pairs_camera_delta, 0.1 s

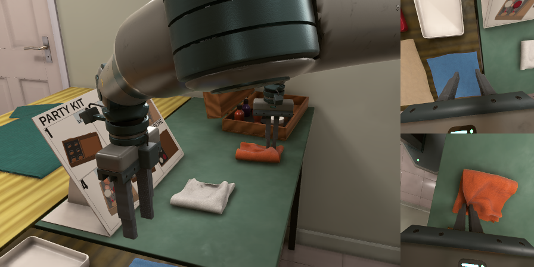R 246 44 1260, 3 92 39, -98 -4 17, 9. L -113 161 667, 3 92 39, 37 -37 85, 50. Base. Camera 558, -3 -92 -39

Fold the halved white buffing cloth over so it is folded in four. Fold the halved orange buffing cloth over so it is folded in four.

R: position x=+0 y=+2 z=+0 rotation rx=+0.0 ry=+0.0 rz=+0.1 grip=-3 | L: position x=+0 y=+0 z=+0 rotation rx=+0.0 ry=+0.0 rz=-0.1 | base forward=+0 left=+0 turn_left=+0.0
